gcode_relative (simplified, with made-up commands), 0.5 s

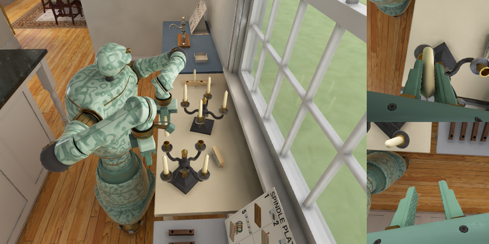R 434 -360 392, 0 0 -100, 58 -82 0, 34. L 393 -71 285, 2 -2 -100, 94 34 2, 17. Base. Camera 692 -814 1023, -20 71 -68, 96 28 0

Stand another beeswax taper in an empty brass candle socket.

T2 G91 G1 X1.6 Y-5.1 Z-0.7 A0.0 B0.0 C0.0 S14.1
